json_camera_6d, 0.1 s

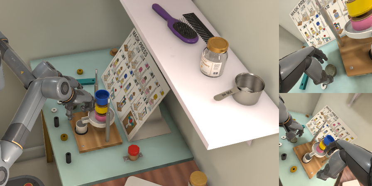R -225 70 1610, -8 73 68, 73 -43 54, 69, tips 16 4 124, 27 89 125, 6 89 125, -13 40 67. L -297 25 1862, -7 73 68, -77 39 -50, 55, tips 17 -11 124, 27 -82 125, 6 -82 125, -13 -40 66. Base. Camera 1350, 8 -73 -68
{"right": {"position": [-0.225, 0.070, 1.610], "rotation": [-0.681, -0.540, 0.494, 0.728, -0.427, 0.536], "gripper": 0.069, "thumb": [0.016, 0.004, 0.124], "index": [0.027, 0.089, 0.125], "middle": [0.006, 0.089, 0.125], "ring": [-0.013, 0.040, 0.067]}, "left": {"position": [-0.297, 0.025, 1.862], "rotation": [0.631, 0.563, -0.534, -0.772, 0.389, -0.502], "gripper": 0.055, "thumb": [0.017, -0.011, 0.124], "index": [0.027, -0.082, 0.125], "middle": [0.006, -0.082, 0.125], "ring": [-0.013, -0.040, 0.066]}, "base": [0.000, 0.000, 0.000]}

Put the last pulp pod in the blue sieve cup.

{"right": {"position": [-0.247, 0.117, 1.618], "rotation": [-0.685, -0.537, 0.492, 0.725, -0.431, 0.538], "gripper": 0.069, "thumb": [0.016, 0.004, 0.124], "index": [0.028, 0.088, 0.125], "middle": [0.006, 0.089, 0.125], "ring": [-0.013, 0.041, 0.066]}, "left": {"position": [-0.297, 0.025, 1.862], "rotation": [0.631, 0.563, -0.534, -0.772, 0.390, -0.502], "gripper": 0.054, "thumb": [0.017, -0.012, 0.124], "index": [0.027, -0.083, 0.125], "middle": [0.006, -0.083, 0.125], "ring": [-0.013, -0.040, 0.066]}, "base": [0.000, 0.000, 0.000]}
